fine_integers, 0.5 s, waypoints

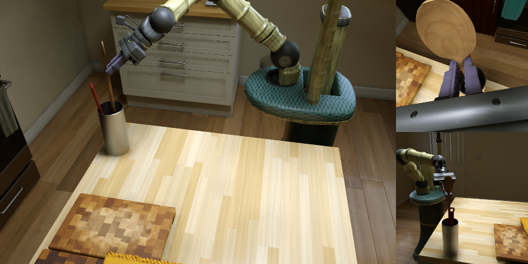R 611 428 328, 69 42 -59, 52 -85 1, 9. Camera 140 1347 874, 16 -76 -63, -98 -20 -1
61147,42796,32769,-25072,-7175,-12760,927

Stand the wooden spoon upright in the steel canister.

59449,41849,23173,-24373,-7004,-13677,34
